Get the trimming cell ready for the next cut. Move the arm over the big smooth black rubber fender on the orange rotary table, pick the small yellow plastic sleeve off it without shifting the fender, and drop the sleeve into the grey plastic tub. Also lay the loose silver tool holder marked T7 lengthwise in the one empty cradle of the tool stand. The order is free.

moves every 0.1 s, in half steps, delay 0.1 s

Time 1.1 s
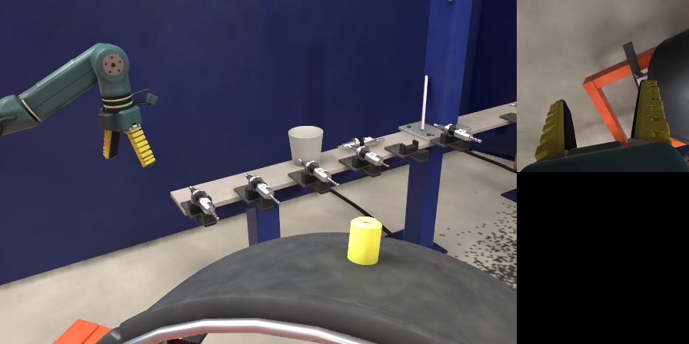C525 R419607504500600500584500446092e349573486

hold
B500501498
B500503492
B500506485
B500509477
B500512469
B499515462
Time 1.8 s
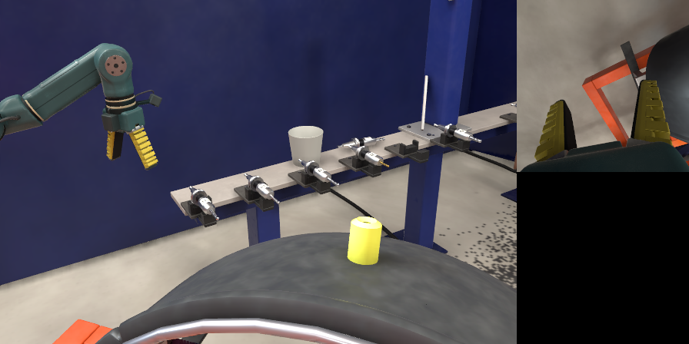C525 R422607501500600500581500441092e353573488

B498519455
B498522449
B497524443
B495526437
B493529432
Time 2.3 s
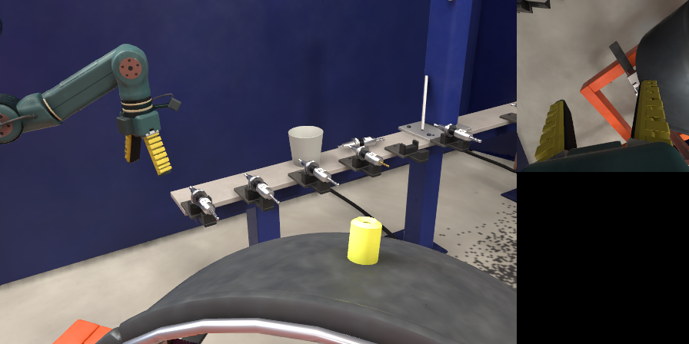C525 R434607492500600501568500427092e364573493

B491532429
B489533426
B487534422
B484534420
B481534419
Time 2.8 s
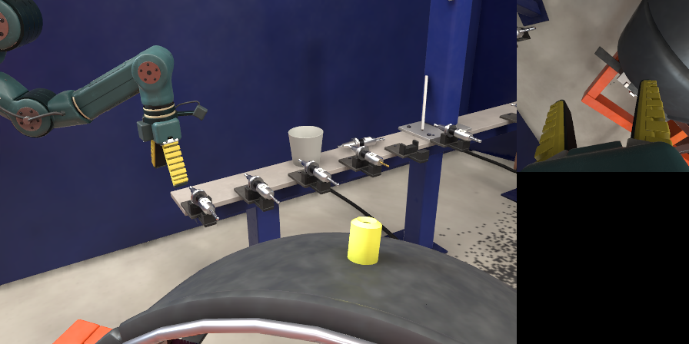C525 R448607479500600500545500411092e382573500

B479533418
B477532418
B475530419
B474527421
B474525423
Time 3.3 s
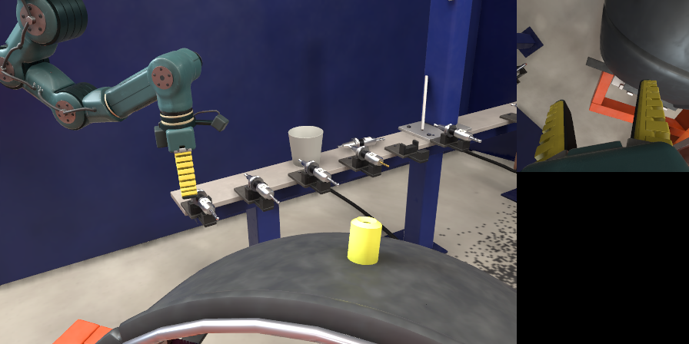C525 R458607467501600500515500401092e401573508

B474522426
B474518429
B475516434
B477514439
B479511444
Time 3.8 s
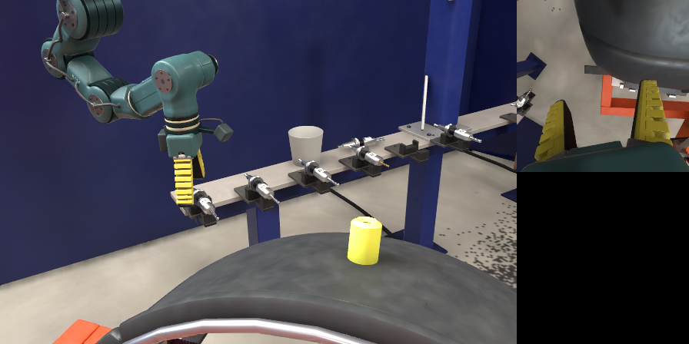C525 R461607460501600500488500401092e416573515

B482508450
B484506457
B486505464
B489504471
B492502479
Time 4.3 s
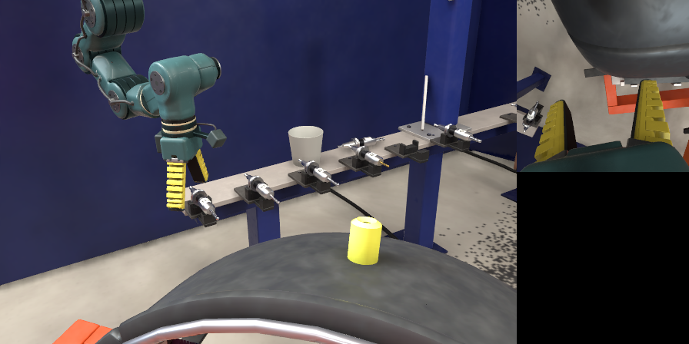C525 R459607457501600500471500404092e424573519

B495501486
hold
hold
hold
hold
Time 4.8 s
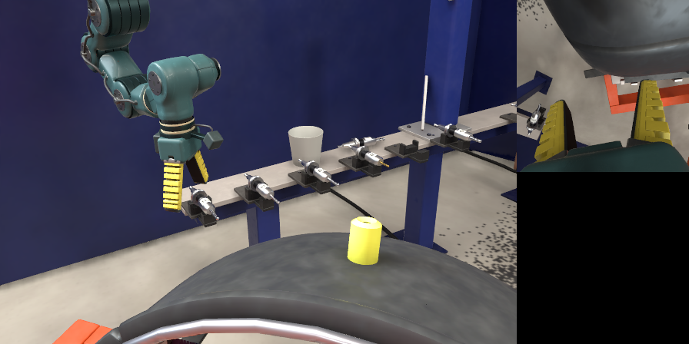C525 R458607456500600500468500405092e425573519

R520492481497500491488
R539482462495500483500
R557472445492500474500
R568468437489498470500
R574466430488498467500
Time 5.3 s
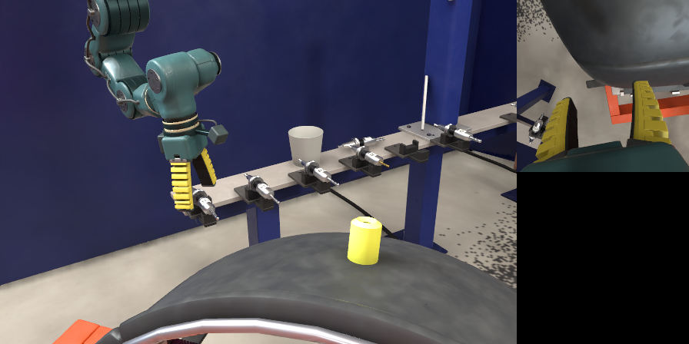C525 R468603447515599496468501405080e430572512

R574464428488500465500
R574464428488500465500
R575464430488498465500
R575464430488498465500
R574464428488500465500
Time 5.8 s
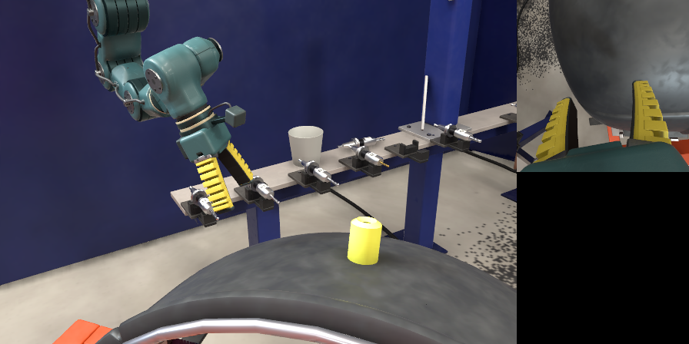C525 R488593428544589486470500405080e437569500

R574464428488500463500
R574464430488500463500
R573464432488500465500
R569464431488500467500
R559470442489500472500
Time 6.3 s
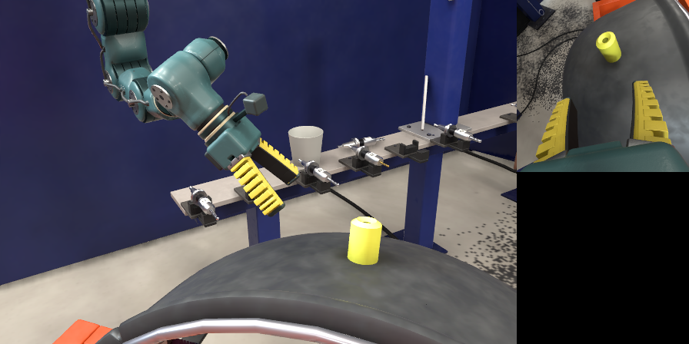C525 R509584408570569479470501404080e444565487

R547478456492500476500
R525488476
hold
R500502500498502498500
hold
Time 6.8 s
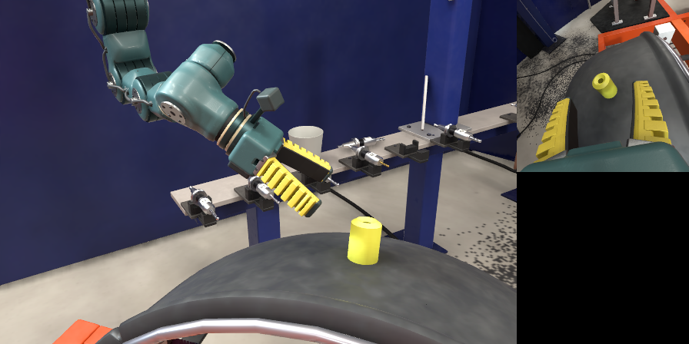C525 R516579400578558476471500404080e445564483

hold
R513514498493500503500
R527530497485500503500
R542544493481500505500
R549550488479500506500
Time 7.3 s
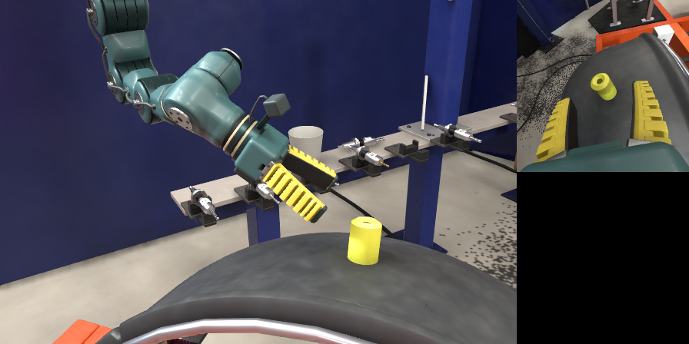C525 R520584399577557472470493405080e448566484

R553550485483500505500
R550546484487500504500
R539536485
R529526487
R516514493
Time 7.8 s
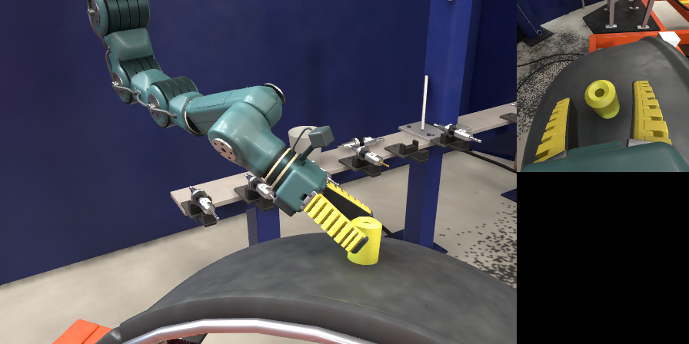C525 R534597395575556466472481406080e455566481

hold
hold
R500500500500502500460
R500498500500500500460
R500500500500500500460
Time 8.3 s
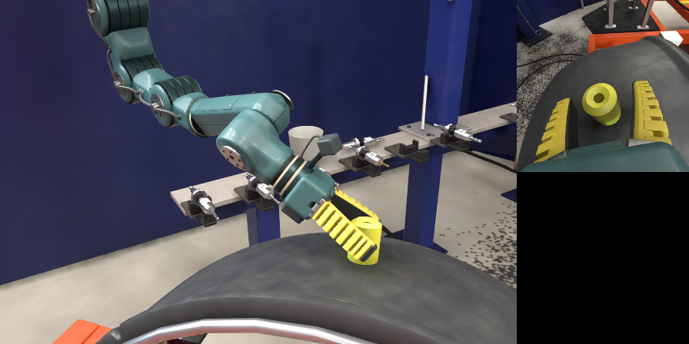C525 R534597394575556465471481406074e455566481

R498500498500500500460
R500500500500500500460
R500500500500500500460
R500500500500500500490
R500500500500500500490
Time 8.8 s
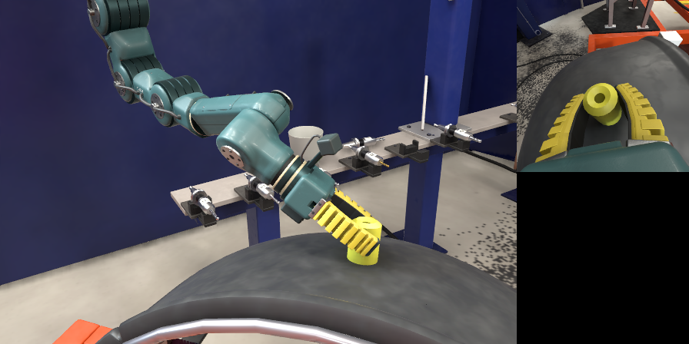C525 R534597394575556465471481406041e455566481

R500500500500500500490
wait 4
R498474500
R496448501
R489428504
R484420509500500500500
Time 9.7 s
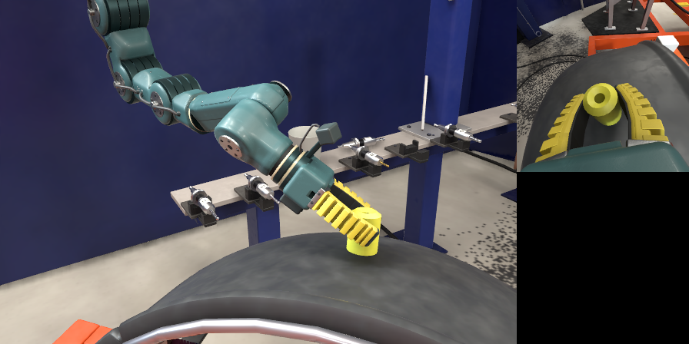C525 R534590395575556465471481406041e455564482

R480426509
R482442507
R489468504
hold
hold
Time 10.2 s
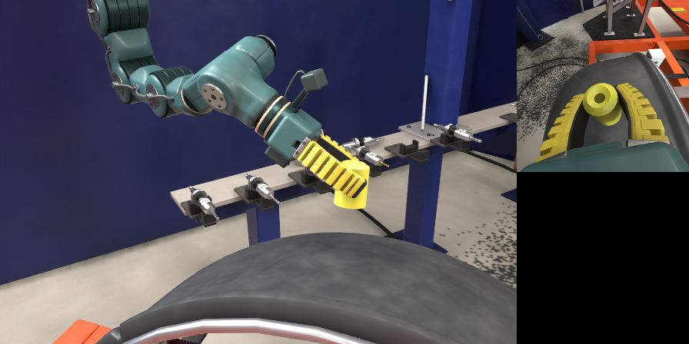C525 R529575397575556465471481406041e453562482

hold
B500500498
B499500494
B498501490
B497501486
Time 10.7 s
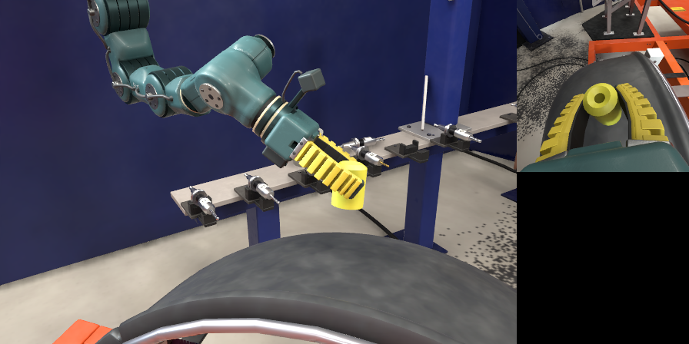C525 R528575395574556464469481407041e453562482

B496500481
B495501477
B494502473
B492502469
B490501465
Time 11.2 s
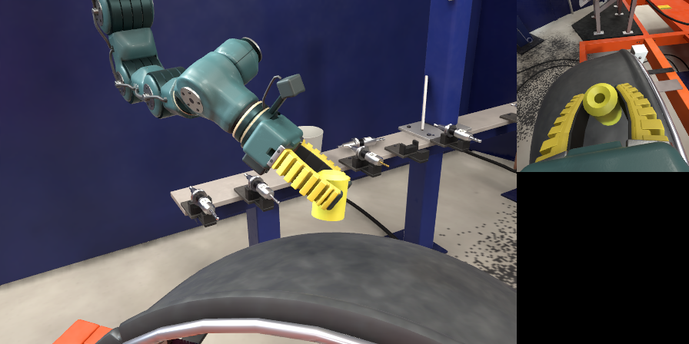C525 R518575387571556457461481410041e452561480

B488501461
B486502458
B484501454
B481500451
B478500447
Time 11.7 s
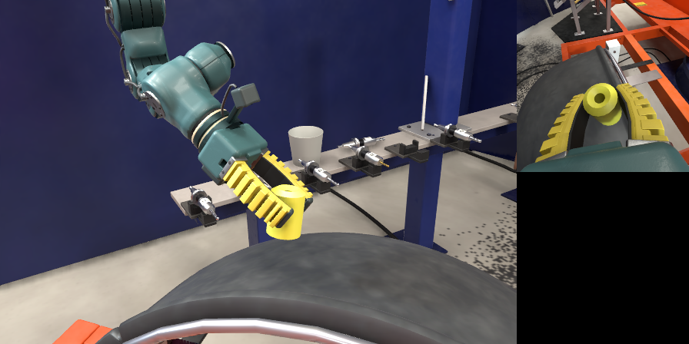C525 R501575377563556446446481418041e452561481

B475500444
B471498441
B468496437
B465494434
B461491432
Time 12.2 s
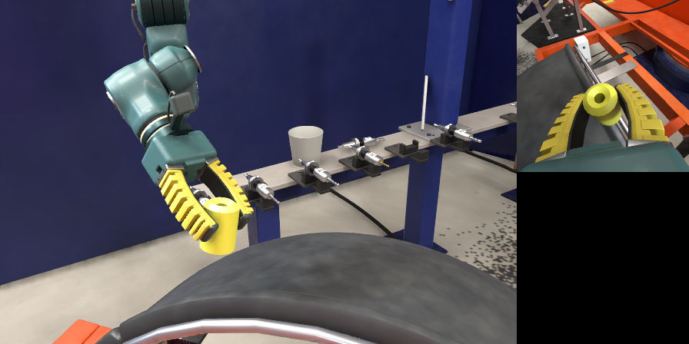C525 R480575373549556433429481432041e455562485

B458488430
B455485427
B452481425
B450477423
B449473422
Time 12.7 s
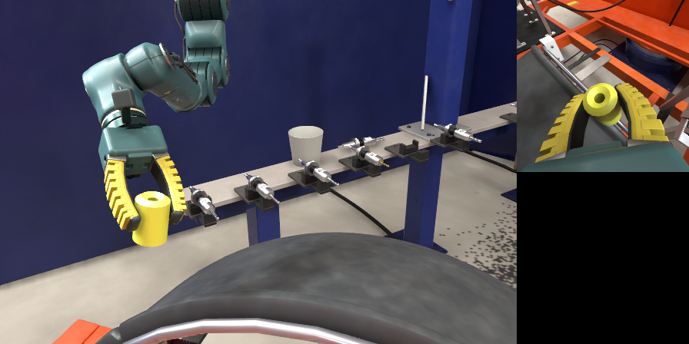C525 R458575382528556422413481455041e466561496

B448467420
B447462418
B447458417
B448453416
B450448415
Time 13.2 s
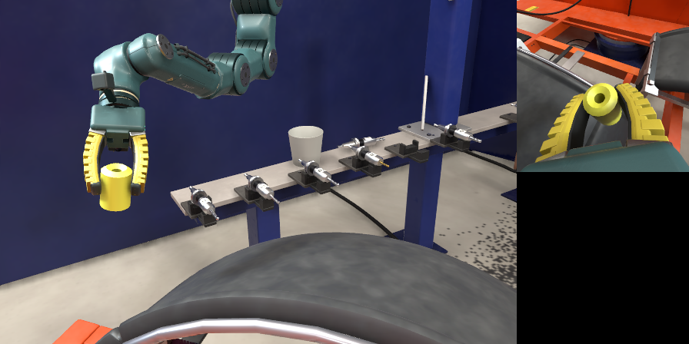C525 R440575411502556417403481485041e483561517

R502500500 B453444414
B456440414
B460437414
B465434414
B469432414
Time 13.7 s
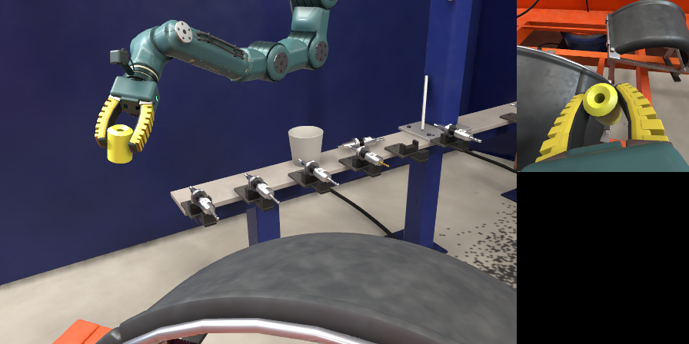C525 R431575459475556421403481517041e507561545

B473432415
B479432416
B484432416
B489434417
B494436419
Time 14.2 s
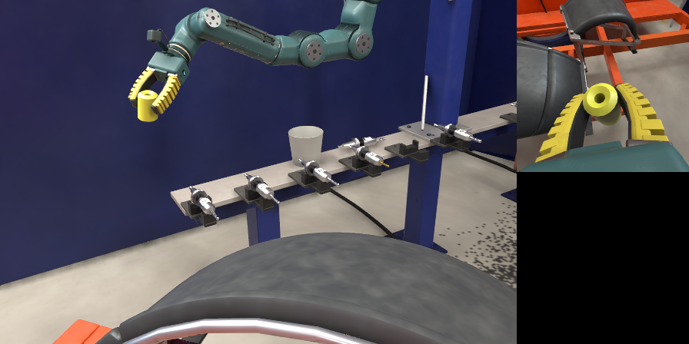C525 R434575518451556433414481547041e533561575

B497439420
B501442421
B505445423
B508449426
B510454428
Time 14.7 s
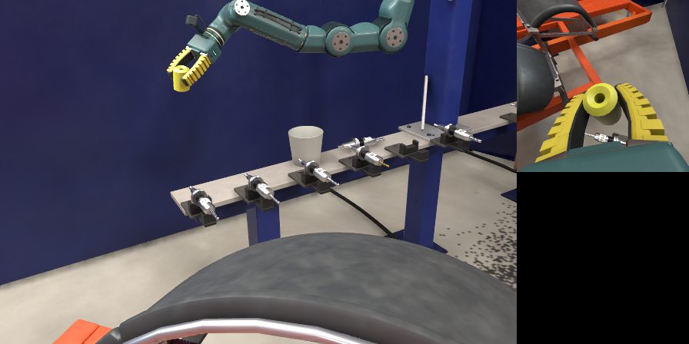C525 R446575578433556451432481571041e557561604

B511459430
B512463433
B513467436
B513471438
B513474441
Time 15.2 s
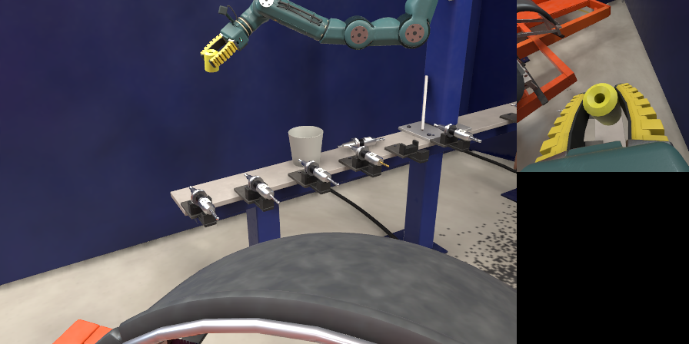C525 R461575629423556469452481586041e576561625

B512478445
B512481448
B511485451
B510487455
B509489459
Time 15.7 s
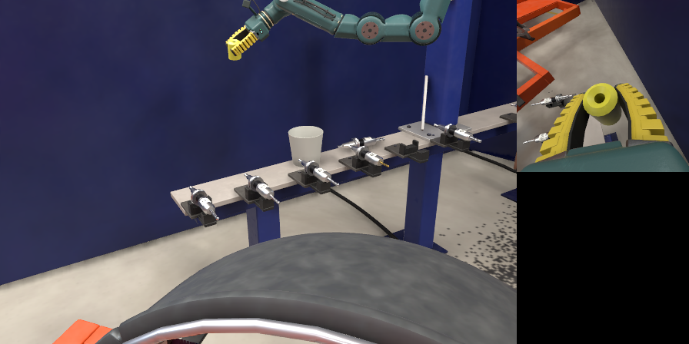C525 R477575666419556485470481593041e588561640

B508491462
B506493466
B505494470
B505495474
B504497478
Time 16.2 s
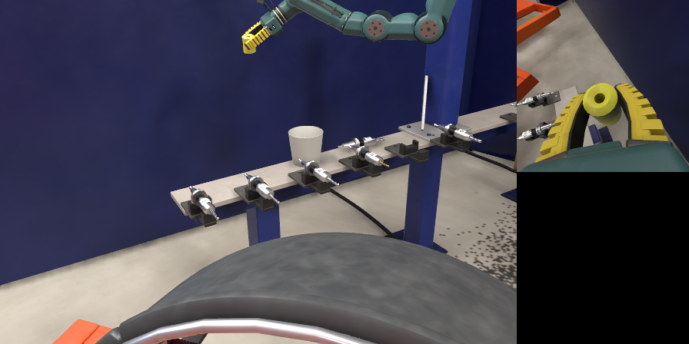C525 R488575688417556496482481596041e596561648

B503498482
B502498487
B501498491
B501499495
hold
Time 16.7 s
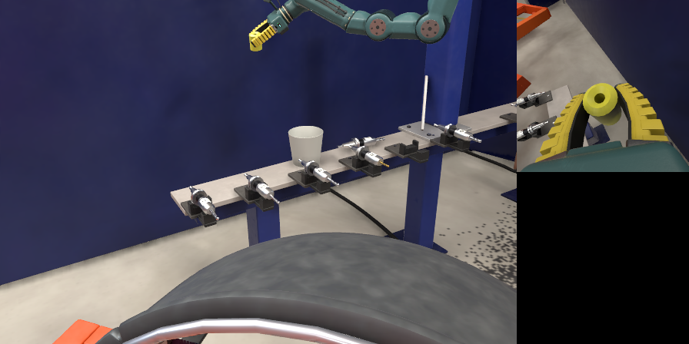C525 R492575696417556500486481597041e598562651

hold
hold
hold
hold
R500506500e500508500
R500520500e500520500
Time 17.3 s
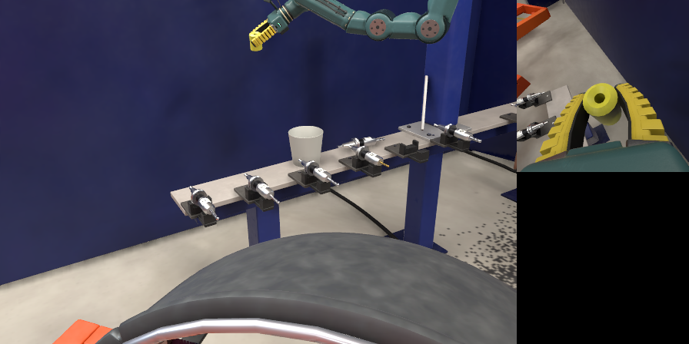C525 R492575696417556500486481597041e598562651

R500536500e500534500
R500546500e502542500
R500552500e502546498
R500546500e500544500
R500544500e500542500
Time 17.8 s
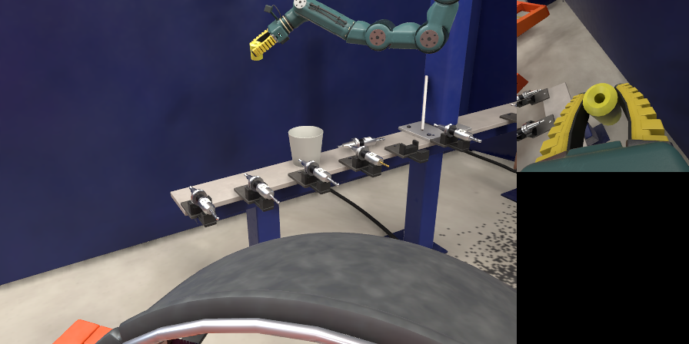C525 R492588696417556500486481597041e598573651

R500538500e500540500
R500540500e500540500
R500538500e500540500
R500540500e500540500
R500538500e500538500
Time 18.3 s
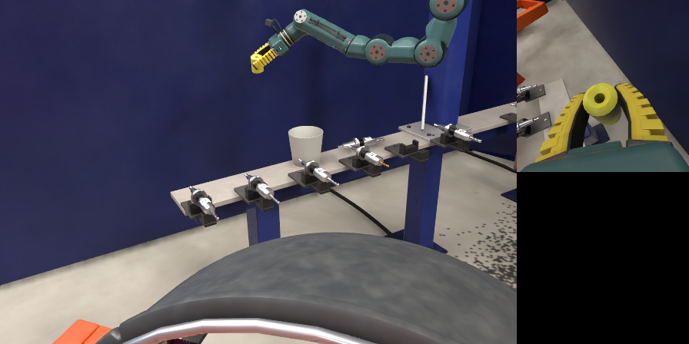C525 R492598696417556500486481597041e598584651

R500528500e500534500
R500512500e498522502
R500502500
hold
hold
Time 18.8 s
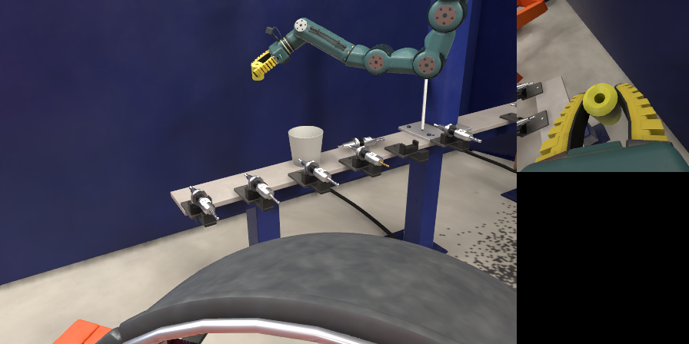C525 R492602696417556500486481597041e598589651

hold
R518518491498502500500
R538536482496502497500
R557554476494504497500
R563560475492504497500
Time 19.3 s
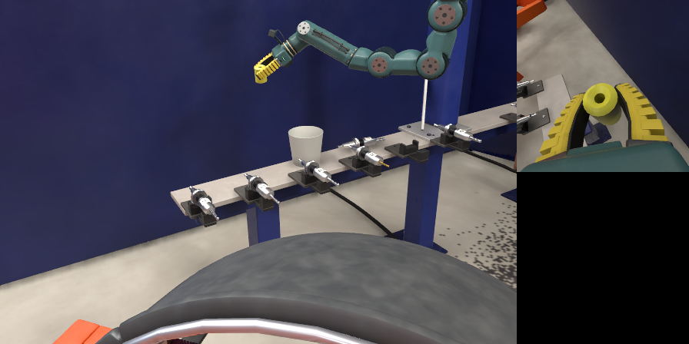C525 R498608693418557500488482598041e605595647

R568568470491504496500
R571568468491504496500
R571568468491506494500
R570568470491506494500
R570568470492504497500
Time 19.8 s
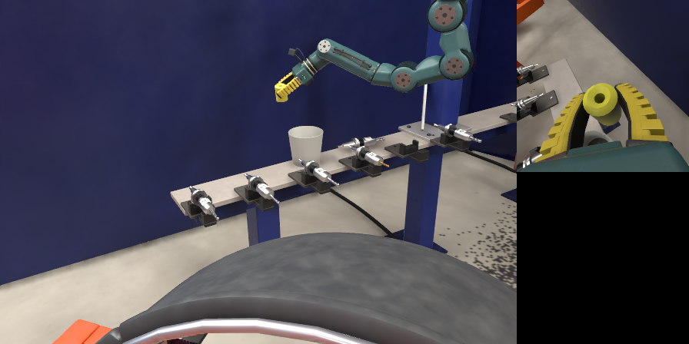C525 R517626685420560500493491599041e624605638

R570568470492504497500
R568566470491504496500
R564562471492504497500
R553552477494504497500
R540540483494502497500
